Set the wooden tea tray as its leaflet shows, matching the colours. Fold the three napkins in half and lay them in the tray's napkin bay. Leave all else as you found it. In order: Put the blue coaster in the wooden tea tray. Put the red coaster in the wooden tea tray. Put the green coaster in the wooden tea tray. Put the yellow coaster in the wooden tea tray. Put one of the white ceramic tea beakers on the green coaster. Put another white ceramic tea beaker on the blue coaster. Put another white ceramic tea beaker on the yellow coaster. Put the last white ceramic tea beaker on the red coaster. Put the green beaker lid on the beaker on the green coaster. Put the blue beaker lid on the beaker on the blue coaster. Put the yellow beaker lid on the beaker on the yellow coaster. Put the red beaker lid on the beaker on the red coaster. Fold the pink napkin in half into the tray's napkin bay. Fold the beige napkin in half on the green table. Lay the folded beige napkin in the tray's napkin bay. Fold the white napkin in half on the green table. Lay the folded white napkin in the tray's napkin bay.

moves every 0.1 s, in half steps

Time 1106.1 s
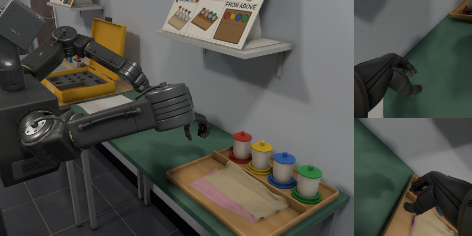C525 R516636509508600506580490559028t513520604i517560605m504561605r490561603l476562592e495573419 L478635561500600500419500441030t513482604i518440605m503439605r489440602l477438592e392569577

R562506440507502490500t500507499i500496500m500497500e499536434
R560510446507502490500t500495501i500502501m500499500e499544438
R557512451506500492500
R552516458506500492500i500502500m500501500
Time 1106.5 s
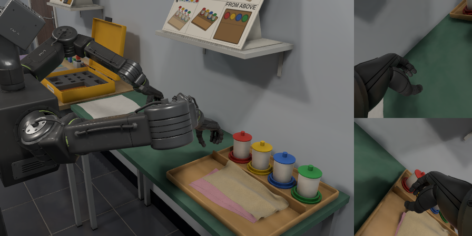C525 R526638500513599510580484558026t513521604i517559606m504559605r490561603l476562592e495579408 L478635561500600500419500441030t513482604i518440605m503439605r489440602l477438592e392569577

R549518465506500492500
R547520469504500491500
R545522472503500493500
R546524475505500494500
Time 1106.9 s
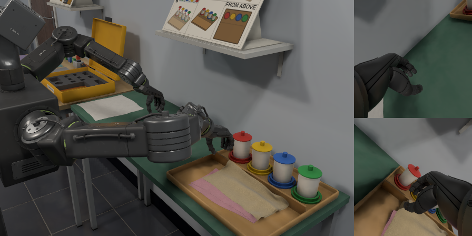C525 R534641495517598512579479558028t513519604i517560605m504560605r490561603l476562592e494583404 L478635561500600500419500441030t513482604i518440605m503439605r489440602l477438592e392569577

R546524475505500494500
R540520479505500494500
R531516481
R518510489
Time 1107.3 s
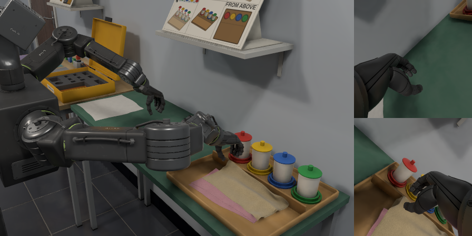C525 R542645491520597515578475557028t513519604i517560605m504560605r490561603l476562592e494587401 L478635561500600500419500441030t513482604i518440605m503439605r489440602l477438592e392569577

hold
R501500498
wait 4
R497496501
hold
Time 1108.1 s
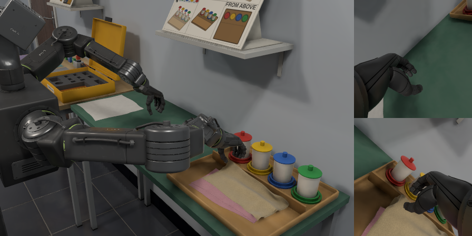C525 R543646490520597515578475557028t513519604i517560605m504560605r490561603l476562592e494587401 L478635561500600500419500441030t513482604i518440605m503439605r489440602l477438592e392569577

hold
hold
R501504503501502498500
R504510506
R506514507
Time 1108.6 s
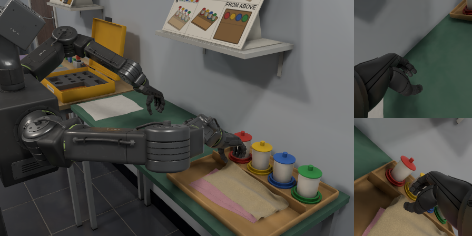C525 R543646491521597515578474556028t513519604i517560605m504560605r490561603l476562592e494587402 L478635561500600500419500441030t513482604i518440605m503439605r489440602l477438592e392569577

R506516507
R505516504
R503514503
R499514502
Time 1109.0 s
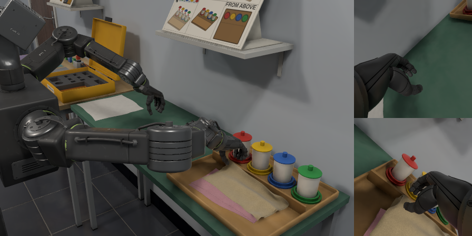C525 R545649492521597515579474556028t513519604i517560605m504560605r490561603l476562592e495589403 L478635561500600500419500441030t513482604i518440605m503439605r489440602l477438592e392569577

R497514501e503502508
R496512500e503502508
R495510498e502502505
R495508498e502502505
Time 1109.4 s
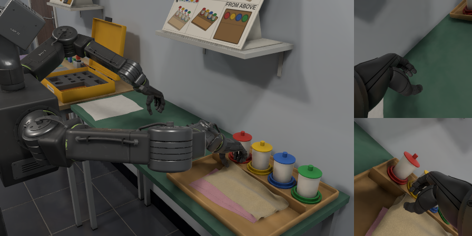C525 R544651492521597515578474556028t513519604i517560605m504560605r490561603l476562592e495589404 L478635561500600500419500441030t513482604i518440605m503439605r489440602l477438592e392569577

R496504498
hold
hold
Rt500503500i500497500m500498500r500496500l500498500
Rt500505500i500495500m500495500r500494500l500495500
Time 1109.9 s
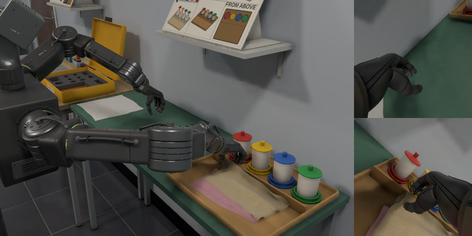C525 R544652492521597515578474556028t513519604i517559605m504560605r490560603l476562592e495589404 L478635561500600500419500441030t513482604i518440605m503439605r489440602l477438592e392569577

Rr500494500
Rt500504500i500495500m500495500r500494500l501495500
Rt500504500i500495500m500495500r500494500l501494500
Ri500495500m500495500r500494499l500494500
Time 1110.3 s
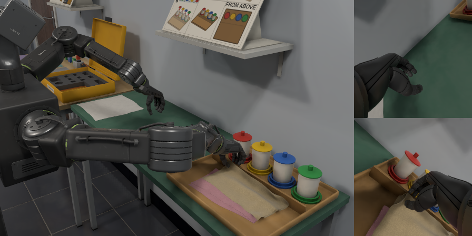C525 R544652492521597515578474556017t513524604i517554605m504554605r490553603l477556592e495589404 L478635561500600500419500441030t513482604i518440605m503439605r489440602l477438592e392569577

Rt500504500i500495500m500495500r500494499l500494500
Rt500504500i500495500m500495500r500494500l500494500
Rt500504500i500495500m500495500l500494500
Rt500504500i500494500m500495500r500495500l500494500
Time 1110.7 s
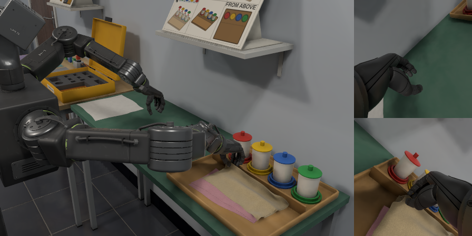C525 R544652492521596515578474556006t513529604i517548606m504548605r490545602l477548592e495589404 L478635561500600500419500441030t513482604i518440605m503439605r489440602l477438592e392569577

Rt500504500i500493500m500495500r500494500l500494500
Rt499505500i500492499m500495500r500494500l500494500
Rt499505500i500492498m500495500
Rt500505500m500494500
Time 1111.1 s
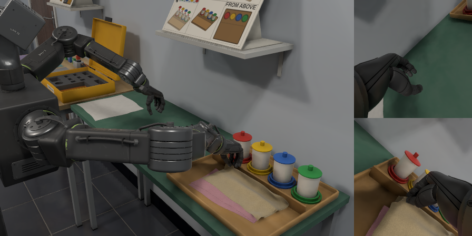C525 R544652492521597515579474556000t512532605i518543606m504542606r489539603l476541592e495589404 L478635561500600500419500441030t513482604i518440605m503439605r489440602l477438592e392569577

Rt500507499
Rt501509499
Rt501510497i499495498m500498498
Rt502515495i499493497m500496497
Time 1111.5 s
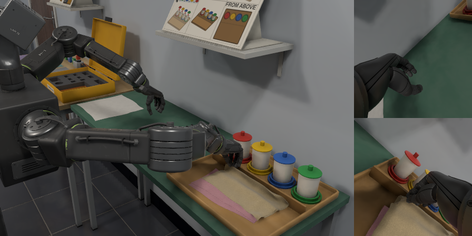C525 R544652492521597515578474556000t512534606i518540605m503540606r490538602l476540592e495589404 L478635561500600500419500441030t513482604i518440605m503439605r489440602l477438592e392569577

Rt503521492i499490495m501494496
Rm501494497
hold
hold
Ri496494497
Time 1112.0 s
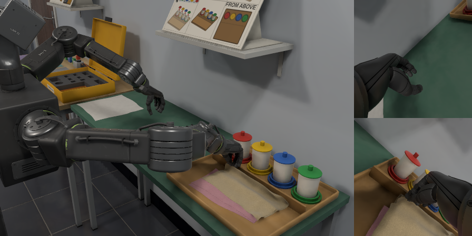C525 R544652492521597515578474556000t511538605i519537604m504540606r490538602l476540592e495589404 L478635561500600500419500441030t513482604i518440605m503439605r489440602l477438592e392569577

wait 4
R498494499
R498488499
R497482501
R497480501498498499500
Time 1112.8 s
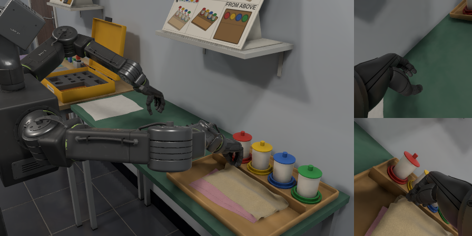C525 R544651492521596515578474556000t511538605i519538604m504540606r490538602l476540592e495589404 L478635561500600500419500441030t513482604i518440605m503439605r489440602l477438592e392569577

R499482502
R499482502
hold
Rt502499500i499504502m499501499r500504500l500504500
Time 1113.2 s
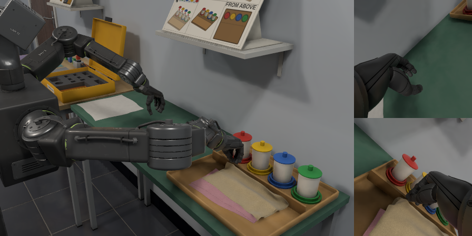C525 R544648492521597515578474557000t511538605i519538604m504540606r490538602l476540592e495587404 L478635561500600500419500441030t513482604i518440605m503439605r489440602l477438592e392569577

R498496499
hold
Rt502501499
Rt502503499i500499500m501499499
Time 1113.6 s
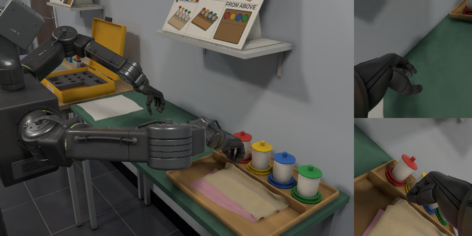C525 R545648492521597515578474557000t510536604i518541605m503542606r490542602l476544592e495587403 L478635561500600500419500441030t513482604i518440605m503439605r489440602l477438592e392569577

Rt502502499i501500500
Rt502503499
Rt502502499
Rt501501500
hold
Rt501502499
Rt501501500i500502501
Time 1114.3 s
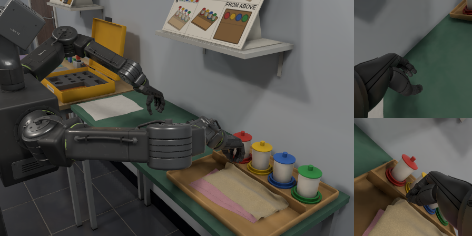C525 R545648492521597515578474557000t510536604i519540605m504543606r490542602l476544592e495587403 L478635561500600500419500441030t513482604i518440605m503439605r489440602l477438592e392569577

hold
Rt501502499
Rt501501499
Rt501502499
Rt501504498i500499499
hold
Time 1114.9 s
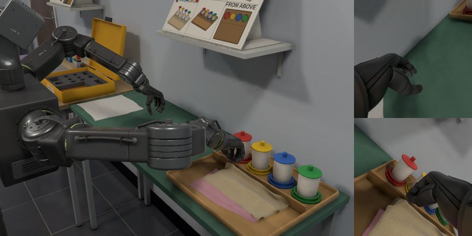C525 R545648492521597515578474557000t511536604i519542605m504542605r490542602l476544592e495587403 L478635561500600500419500441030t513482604i518440605m503439605r489440602l477438592e392569577

R496498498t501501499i501502500m499501499r500503500l500503500
R495496496499500502500t501491501i500510502m499509501r500507500l499508500
R496496494498500504500t500482501i501516501m500515500r500516500l500515500
R496496494t500482501i501516501m500512500r500513500l501514500
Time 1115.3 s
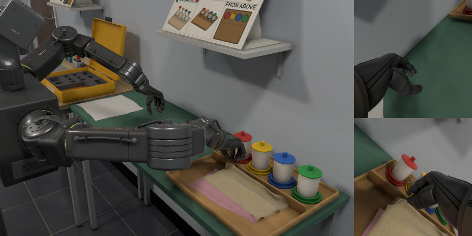C525 R544648491521597514578475557008t512530604i519550606m503550606r489549602l476551592e495587403 L478635561500600500419500441030t513482604i518440605m503439605r489440602l477438592e392569577

R497496492498500504500t500488500i499511499m500510499r500508499l501510500e499502497
R495496491497500503500r500506500l501506499e500510496
R495496491497500503500r500504500
R495496491498502504500t501500500
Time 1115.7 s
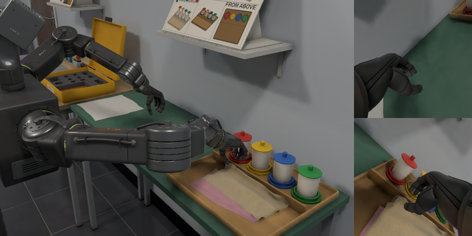C525 R544647490519597513578477558029t512518604i518561605m503560605r489560602l477562592e494588402 L478635561500600500419500441030t513482604i518440605m503439605r489440602l477438592e392569577

R495496491498502504500i499500500
R496494494498500504500
R496494494497500503500
R496496494498500504500
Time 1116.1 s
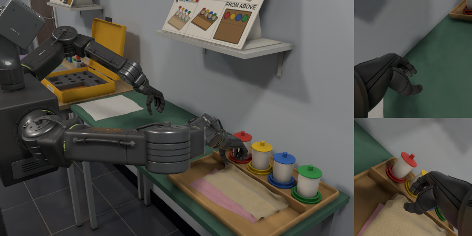C525 R544647489517598512579479557029t512518604i518561605m503560605r489561602l477563591e494588401 L478635561500600500419500441030t513482604i518440605m503439605r489440602l477438592e392569577

R495496491497500503500
R495496491498500505500
hold
hold
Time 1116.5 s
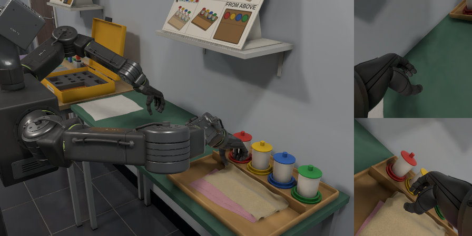C525 R543647488514598511580482558029t512518604i517561605m503560605r489561602l477563591e494587400 L478635561500600500419500441030t513482604i518440605m503439605r489440602l477438592e392569577

hold
hold
hold
B500501500
B500505500
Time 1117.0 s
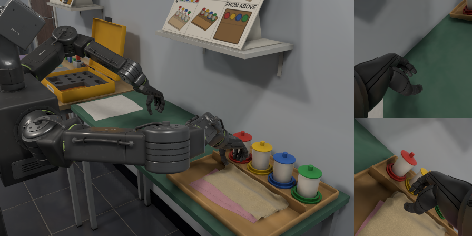C525 R543647488514598511580483558029t512518604i517561605m503560605r489561602l477563591e494587401 L478635561500600500419500441030t513482604i518440605m503439605r489440602l477438592e392569577

B500513500
B500522500
B500530500
R494496504 B500538500
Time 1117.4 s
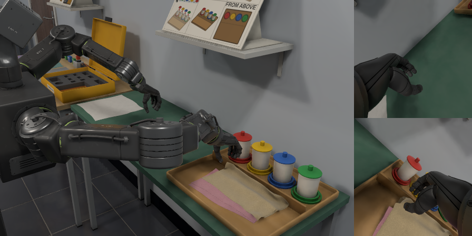C525 R538647494514598511580483558029t512518604i517561605m503560605r489561602l477563591e489587408 L473635568500600500419500441030t513482604i518440605m503439605r489440602l477438592e386569585

B500545500
B500551500
B501556500
B501561499
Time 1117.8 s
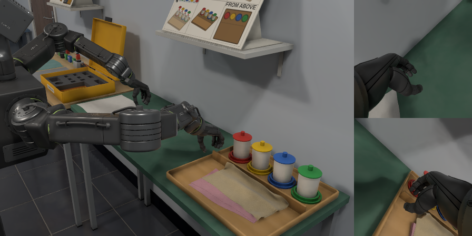C525 R525647512514598511580483558029t512518604i517561605m503560605r489561602l477563591e476587425 L460635585500600500419500441030t513482604i518440605m503439605r489440602l477438592e374569602

B500565499
B500569500
B500571500
B500571500
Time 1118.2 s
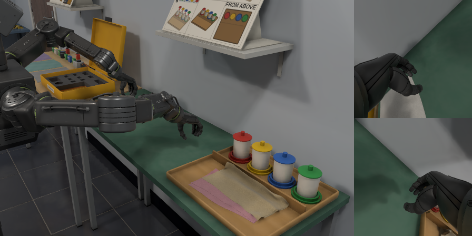C525 R511647532514598511580483558029t512518604i517561605m503560605r489561602l477563591e459587448 L445635606500600500419500441030t513482604i518440605m503439605r489440602l477438592e357569625

B500571500
B500570500
B500568500
B501565500
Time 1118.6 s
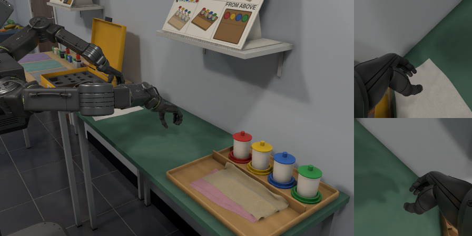C525 R490647560514598510580483557029t512518604i517561605m503560605r489561602l477563591e441587473 L425635634500600500419500441030t513482604i518440605m503439605r489440602l477438592e339569650

B501561499
B500556499
B500551500
B500544500
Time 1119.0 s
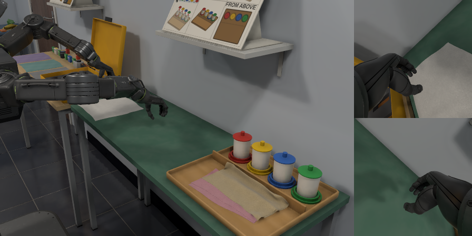C525 R476647580514598510580483557029t512518604i517561605m503560605r489561602l477563591e426587492 L411635654500600500419500441030t513482604i518440605m503439605r489440602l477438592e325569670

B500537500
B500529500
B500521500
B500513500
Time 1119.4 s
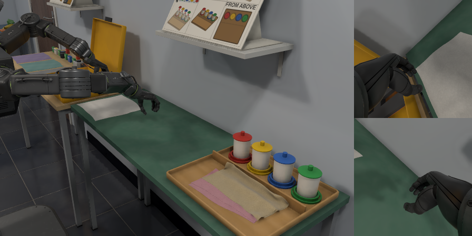C525 R468646591514598510580483557029t512518604i517561605m503560605r489561602l477563591e419587503 L403635665500600500419500441030t513482604i518440605m503439605r489440602l477438592e317569681

hold
hold
hold
hold
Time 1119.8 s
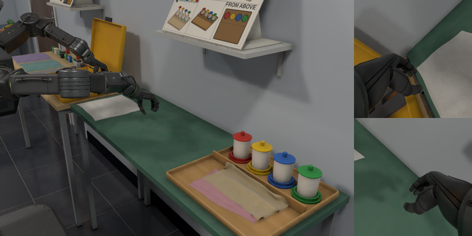C525 R468647591514598510580483557029t512518604i517561605m503560605r489561602l477563591e418587504 L402635665500600500419500441030t513482604i518440605m503439605r489440602l477438592e316569682

hold
R495498502t500499500m501501500r500501500 Li500499500r500499500l500499500
R490498507t500493500i500506500m501507500r500507500l500506500 L496504500t500506500i500494500m500494500r500493500l500494500
R482500512499500502500t500488500i500511500m500512500r500512500l500509501 L496510498t500511500i500488500m500489500r500488500l500488500
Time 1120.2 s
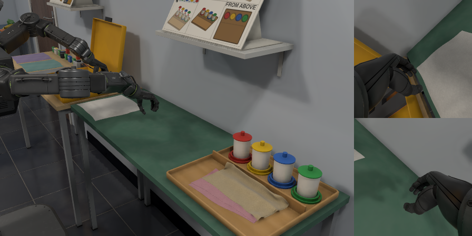C525 R467647591514598510580483557032t512517604i517562605m503562605r489562602l477564591e418587504 L402635665500600500419500441032t513483604i518438605m503438605r489438602l477436592e316569682

R468502523r500510500 L495520498i500490500
R456504535497500503500m500506500 L493528497t500507500
R442506546496500505500l500503499 L491534496501500498500
R432508555495500506500i500501500 L491538496m500499500
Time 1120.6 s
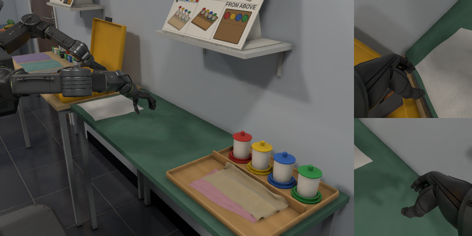C525 R462647596512599509580485557052t512507604i518571605m503572605r489572602l477572592e419587507 L402639665500600500419500441052t513493605i518428605m503429605r489428602l477425592e317571682

R423508560495500506500e515488559 L491538496l500499500
R419508563495498506500l500501500 L491538496
R418510562495498506500 L489540495
R419510564494500508500 L489540495501500498500
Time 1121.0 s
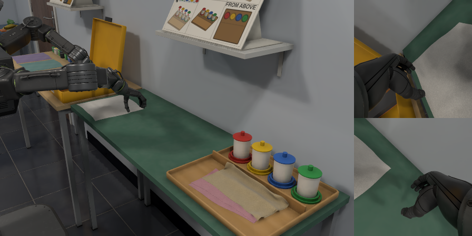C525 R449649606509599506581489558053t512506604i518572605m504572605r489572602l477574592e421585516 L401645664500600500419500441053t513494605i518428605m503428605r489428602l477425592e318574683

R419510564494500508500 L491538496e508518501
R419510564494500508500e508492580 L491538496e508516501
R419508563495500506500e504490579 L493532497
R424508558495498506500 L495528498
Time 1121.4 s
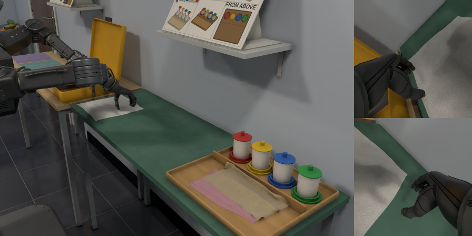C525 R437651616504600503581495558053t512506604i518572605m504572605r489572602l477574592e423584529 L400652664501600501419501441053t513494605i518428605m503428605r489428602l477425592e319577683

R434510549 L496526498
R447512540496500505500 L498524499
R464514528498500504500 L498524499
R477518518 L498522499
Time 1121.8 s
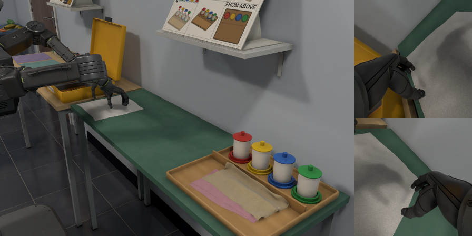C525 R428653623502600501581498559053t512506604i518572605m504572605r489572602l477574592e422585538 L399656664501600501419501441053t513494605i518428605m503428605r489428602l477425592e320579683

R488524508 L496520498
R493528501 L499516497
R496528498 L499512497
R498524499 L499510497
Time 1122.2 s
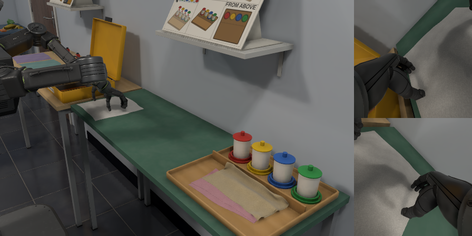C525 R426657624501600501581498559053t512506604i518572605m504572605r489572602l477574592e423587540 L399659663501600501419501441053t513494605i518428605m503428605r489428602l477425592e321581684

R498520499 L498510499
R498516499 L498510499
R498514499e499500506 L498510499
R498512499e499500506 L498508499
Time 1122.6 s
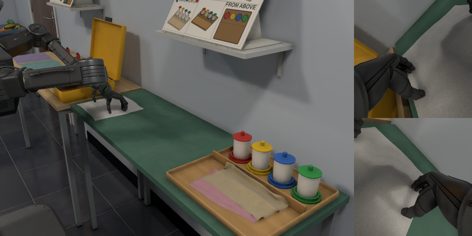C525 R426660624501600501581498559053t512506604i518572605m504572605r489572602l477574592e423589541 L399661663501600501419501441053t513494605i518428605m503428605r489428602l477425592e321582684

R498508499e499502506
hold
hold
hold
Rt500506500i500496500m500495500r500495500l500495500 Lt500495500i500505500m500505500r500505500l500504500
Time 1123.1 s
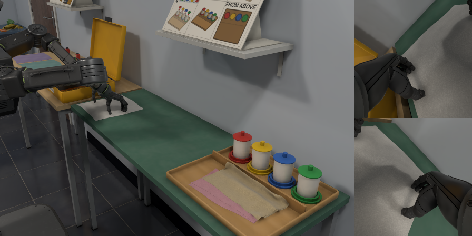C525 R426661624501600501581498559053t512506604i518572605m504572605r489572602l477574592e423589541 L399661663501600501419501441053t513493604i518428605m503428605r489428602l477425592e321583684

Ll500504500
Ri500496500m500495500r500495500l500495500 Li500505500r500505500l500503500
Rt501506500i500495500m500495500r500495500l500495500 Lt500495500i500505500m500505500r500505500l500500499
Ri500495500m500495500r500495500l500495500 Li500505500m500505500r500505500l500498498
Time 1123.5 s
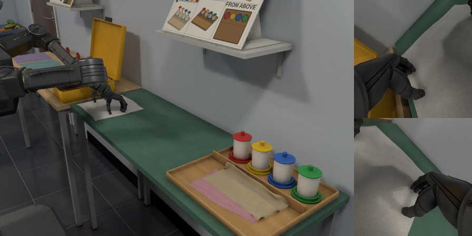C525 R426661624501600501581499559047t512508604i518568605m504567605r489567602l477569592e423589541 L399661663501600501419501441048t513493604i518433605m503431605r489433602l477432593e321583684

Ri500495500m500495500r500495500l500495500 Lt500499500i500505500m500505500r500505500l499496498
Rt500506500i500494500m500495500r500495500l500495500 Li500505500m500505500r500505500l499493498
Rm500495500r500495500l500495500 Li500505500m500505500r500505500
Rt500506500i500494499m500495500r500495500l500495500 Lt500499500i500505500m500505500r500505500
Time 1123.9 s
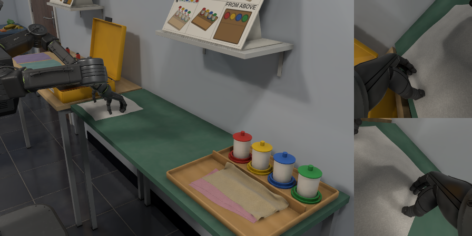C525 R426661624501600501581498559040t512509604i518563606m504560605r489561602l477562592e423589541 L399661663501600501419501441044t513493604i518438606m503434605r489439602l477426592e321583684

Rt501506500i500493499m500495500r500495500l500495500 Li500506500m500505500r500506500
Ri500494500m500495500r500495500l500495500 Li500507500m500505500r500506500
Rt501506500i500496500m500495500r500495500l500495500 Li500507500m500505500r500506500
Rt501507500i500496500m500495500r500495500l500495500 Li500503499m500505500r500506500
